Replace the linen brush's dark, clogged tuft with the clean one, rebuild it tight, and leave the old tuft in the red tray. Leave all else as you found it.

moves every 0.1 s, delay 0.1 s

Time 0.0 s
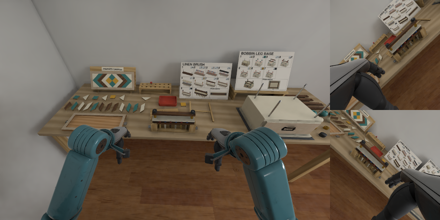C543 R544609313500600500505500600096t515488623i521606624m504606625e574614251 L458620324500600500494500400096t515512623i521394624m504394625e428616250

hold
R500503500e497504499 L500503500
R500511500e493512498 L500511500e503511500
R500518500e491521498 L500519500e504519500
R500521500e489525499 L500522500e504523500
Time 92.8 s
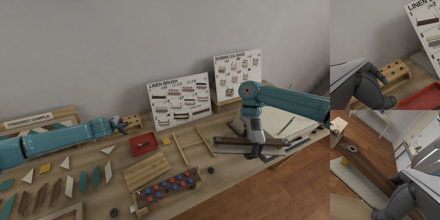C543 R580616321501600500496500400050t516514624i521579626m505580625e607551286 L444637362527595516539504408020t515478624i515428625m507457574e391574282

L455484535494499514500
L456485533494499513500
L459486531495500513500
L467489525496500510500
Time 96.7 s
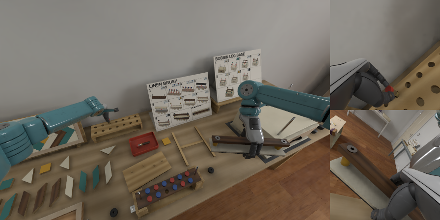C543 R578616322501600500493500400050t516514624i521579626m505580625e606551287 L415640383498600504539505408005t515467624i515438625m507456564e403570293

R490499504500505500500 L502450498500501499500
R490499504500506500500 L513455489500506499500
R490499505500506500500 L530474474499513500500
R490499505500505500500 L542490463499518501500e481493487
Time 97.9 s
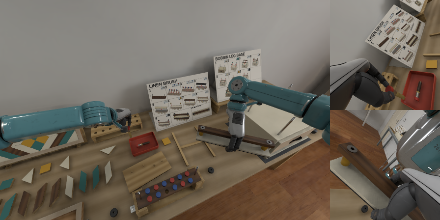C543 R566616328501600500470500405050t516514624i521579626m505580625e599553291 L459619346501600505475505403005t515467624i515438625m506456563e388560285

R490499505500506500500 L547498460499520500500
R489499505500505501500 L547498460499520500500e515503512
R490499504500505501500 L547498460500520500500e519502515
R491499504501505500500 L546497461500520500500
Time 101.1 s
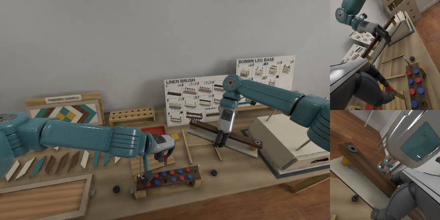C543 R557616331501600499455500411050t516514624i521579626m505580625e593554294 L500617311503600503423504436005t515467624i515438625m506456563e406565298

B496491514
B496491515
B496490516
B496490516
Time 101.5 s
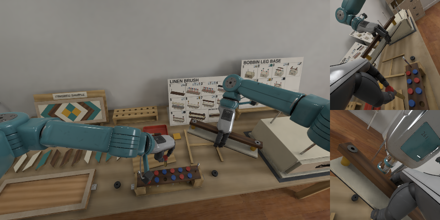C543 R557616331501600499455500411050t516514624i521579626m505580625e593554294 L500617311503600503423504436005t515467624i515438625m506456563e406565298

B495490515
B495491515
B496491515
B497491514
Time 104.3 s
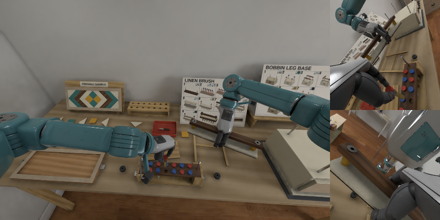C543 R557616332501600499455500411050t516514624i521579626m505580625e593554294 L500617311503600503423504436005t515467624i515438625m506456563e406565298

hold
hold
hold
hold
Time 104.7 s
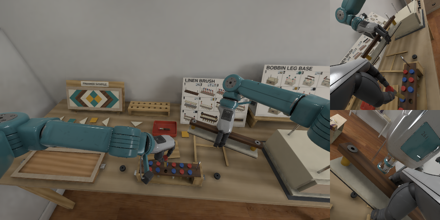C543 R557616332501600499455500411050t516514624i521579626m505580625e593554294 L500617311503600503423504436005t515467624i515438625m506456563e406565297

hold
L500501500
L501507499499500501500
L502514499498500503500
L503519500
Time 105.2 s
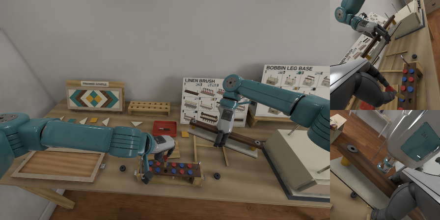C543 R557616332501600499455500411050t516514624i521579626m505580625e594554294 L500618311503600502423503436005t515467624i515438625m506456563e407566297

L502519500499500502500
L500516499
L500511500
L500506500
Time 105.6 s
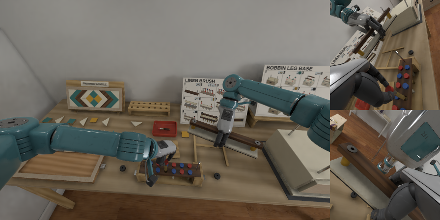C543 R557616331501600499455500411050t516514624i521579626m505580625e594554294 L501626311500600500423500436005t515467624i515438625m506456563e409569297

hold
hold
L500501500
L500502500
L500502500
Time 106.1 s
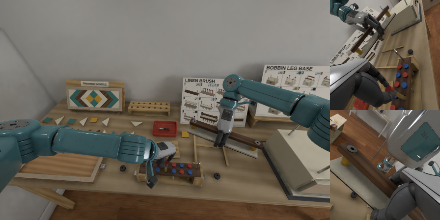C543 R557616332501600499455500411050t516514624i521579626m505580625e594554294 L501627311500600500423500436005t515467624i515438625m506456563e409571297

L500503500
L500504500
L500504500
hold
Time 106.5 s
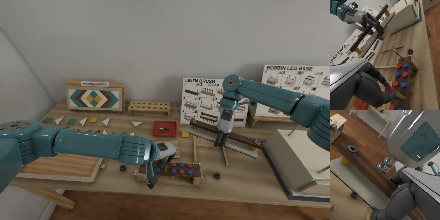C543 R557616331501600499455500411050t516514624i521579626m505580625e594554294 L501629311500600500423500436005t515467624i515438625m506456563e409571296

hold
hold
L500509500
L500518500
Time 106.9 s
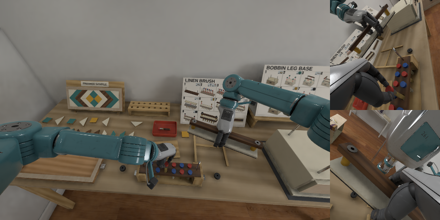C543 R557616331501600499455500411050t516514624i521579626m505580625e594554294 L501630311500600501423500436005t515467624i515438625m506456563e409572296

L500523500
L500524500e502509496
L500523500
L500520499
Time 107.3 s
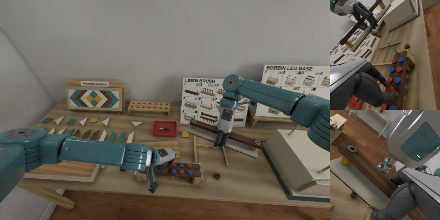C543 R557616332501600499455500411050t516514624i521579626m505580625e594554294 L501640311500600500423500436005t515467624i515438625m506456563e410576295

L500515499
L500509500
L500504500
L500501500
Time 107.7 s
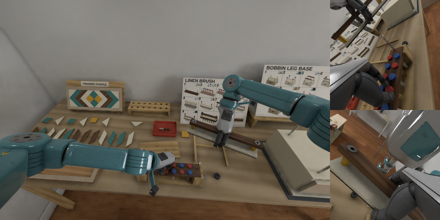C543 R557616332501600499455500411050t516514624i521579626m505580625e593554294 L501645311500600500423500436005t515467624i515438625m506456563e411579293

hold
hold
Lt501495499i501504499
Lt501500500i500501500
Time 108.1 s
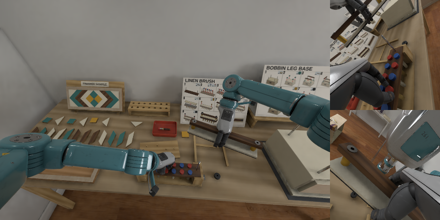C543 R557616332501600499455500411050t516514624i521579626m505580625e593554294 L501645311500600500423500436006t515467624i515438625m506456563e411579293

Lt500501500i500499500
Lt500502500i500498500
Lt500502500i500498500
Lt500502500i500497500
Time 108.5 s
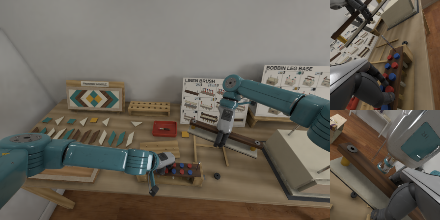C543 R557616332501600499455500411050t516514624i521579626m505580625e593554294 L501645311500600500423500436009t516470624i515436625m506456563e411579293

Lt500504500m500500502
Lm500503504
Li500499500m500502507
Lm500500507
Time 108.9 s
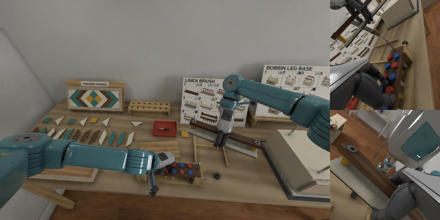C543 R557616332501600499455500411050t516514624i521579626m505580625e593554294 L501645311500600500423500436013t515473624i515433625m506458566e411579293

L500496500m500499505
L500487500m500499504
L499475500500500499500
L499466499501500498500
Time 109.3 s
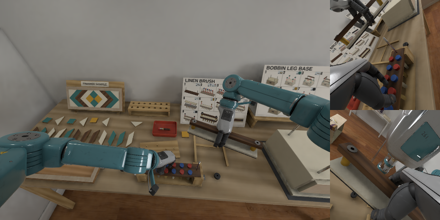C543 R557616332501600499455500411050t516514624i521579626m505580625e593554294 L501642311500600500423500436014t515474624i516433625m506457572e411578293

L499465499502501498500m500499501
L499471500502501498500e494484505
L500481500m500500501
L500492500500500499500
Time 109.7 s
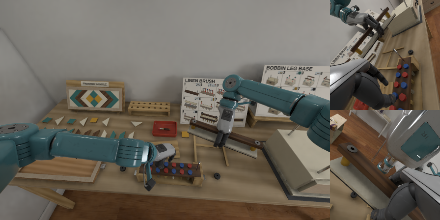C543 R557616332501600499455500411050t516514624i521579626m505580625e593554294 L501628311503600503423504437014t515474624i516433625m506456574e408572295

hold
hold
L498487500499499500500t500503500i500497500
L493476501497495498500t500509500i500491500
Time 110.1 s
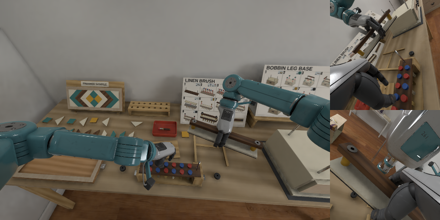C543 R557616332501600499455500411050t516514624i521579626m505580625e594554294 L501627311504600503423504436014t515474624i516433625m506457574e407571296

L475477506490480489500t500514500i500486500
R498499499 L456486510482465480500t500517500i500484500
R490500494500496500500 L444495511481458473500t500514500i500487500e440502447
R482500488500492500500 L443501509484458471500
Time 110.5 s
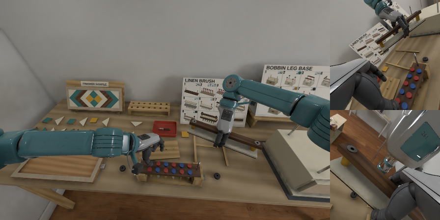C543 R557616331501600499455500411050t516514624i521579626m505580625e593554294 L489618313525596490451504413038t515490625i516416625m506457574e395569288

R476501483500490500500 L455507506490467476500
R472501481500489500500 L470511504495478484500
R470502480500488500500 L485508502498488491500
R469502480500487501500
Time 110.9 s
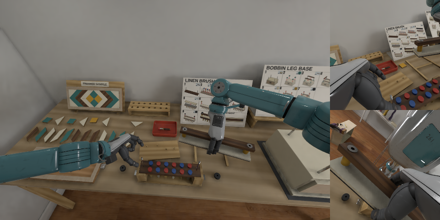C543 R546617324501600500470500405050t516514624i521579626m505580625e592555295 L473620316556583495492500400047t515496625i516411625m506457574e378569267

R469502480500487501500e486501506 L499501500
R469502481500488501500e483500507
R468502484500490500500
R466502488500492500500
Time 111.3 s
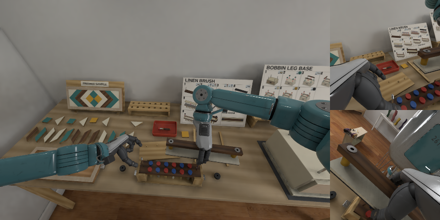C543 R533618316500600500488500401050t516514624i521579626m505580625e586556297 L473621316558582497494500400047t515496625i516411625m506457574e377570265

R465503493499495501500
R465503498
R466502500500499500500
R469502501e470500504
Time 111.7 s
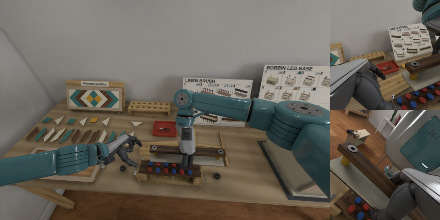C543 R518620313500600499494499400050t516514624i521579626m505580625e574559300 L473621316557582497494500400047t515496625i516411625m506457574e377570265

R475502501e475499503
R482501501
R486500501
R487500501
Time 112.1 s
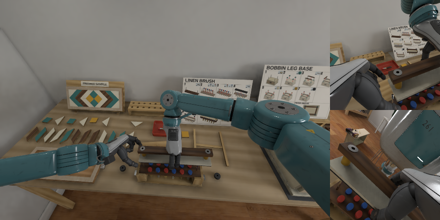C543 R508621314500600500495500400050t516514624i521579626m505580625e563559301 L473621316557582497494500400047t515496625i516411625m506457574e377570265

R491500500
hold
hold
hold
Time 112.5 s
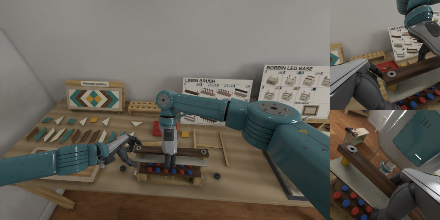C543 R505621314500600500494500400050t516514624i521579626m505580625e559560301 L473621316557582497494500400047t515496625i516411625m506457574e377570265

hold
hold
hold
hold
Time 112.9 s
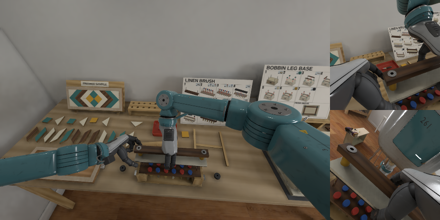C543 R505621314500600500494500400050t516514624i521579626m505580625e559560301 L473621316557582497494500400047t515496625i516411625m506457574e377570265

L502499499t500495500i500505500
L504498498t500490500i500511500
L504498499t500489500i500512500
Lt500490500i500505500
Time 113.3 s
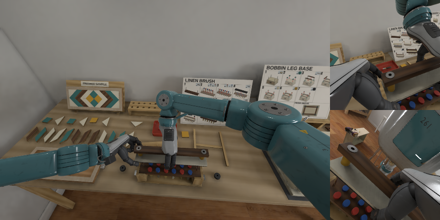C543 R505621314500600500494500400050t516514624i521579626m505580625e559560301 L474620315557582497494500400036t515489625i516419625m506457574e377570266

Lt500500499
Lt501495499i501508499m500500498
Lt501489499i501515498m500500497
Lt501485499i501516498m500500497
Lt501483498i501517497m500500497
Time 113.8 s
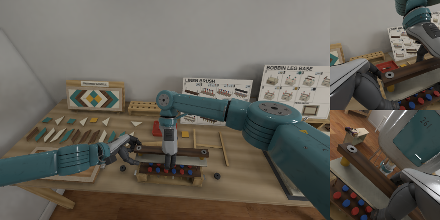C543 R505621314500600500494500400050t516514624i521579626m505580625e559560301 L474620316557582497494500400034t515488624i515422625m506457572e377570266

Lt501482498m500500497
R500500501 L500501500m500500497
R500505502 L500507501m500500497
R500511503 L500512502
R500512502500501500500 L500512502i502516498m500500497
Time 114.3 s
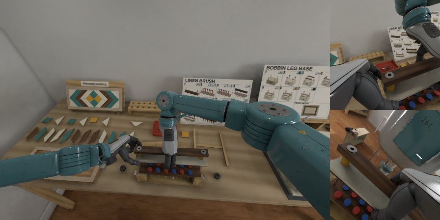C543 R505623314500600500495500400050t516514624i521579626m505580625e559560301 L474622316557582497494500400033t515488624i515422625m506457567e378571266

R500508501 L500509501
R500504500 L500505500m500500497
hold
hold
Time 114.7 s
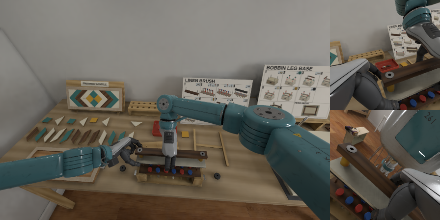C543 R505626315500600500494500400050t516514624i521579626m505580625e558562300 L474625316557582497494500400033t515487624i515422625m506456564e378573266

Li501517497m500498499
R500499500 L500501499
R500503500 L500505499
R500508500 L500509500
R500509500 L500510500
R500507500 L500508500
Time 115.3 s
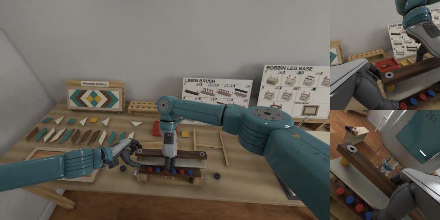C543 R505628315500600500494500400050t516514624i521579626m505580625e557563300 L474627316557582497494500400034t515487624i515422625m506455563e379574265

R499504499 L500505500
hold
R500499500
hold
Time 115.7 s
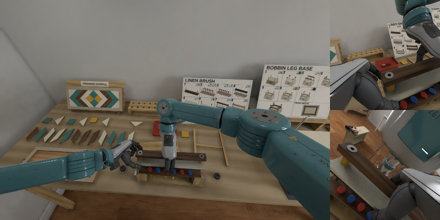C543 R505630315500600500494500400050t516514624i521579626m505580625e557565300 L474630316558582496494500400034t515487624i515422625m506455563e379575265

R500499500
R500500500 L500500500
R500502500 L500501500
R500502501500500501500 L500502501500500501500
R500501501 L500502501
